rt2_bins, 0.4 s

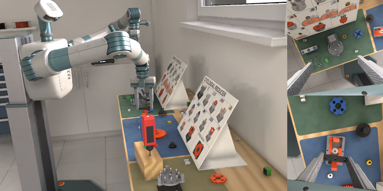R 548 -7 82, -1 -1 -100, 99 -11 -1, 65. L 485 321 311, 0 0 -100, 1 -100 0, 128. Base. Camera 716 -1596 606, -10 96 -28, 99 9 -6

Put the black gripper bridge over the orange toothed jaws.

0 127 130 106 129 129 136 141 128 128 128 128 128 128 0 128 128 128
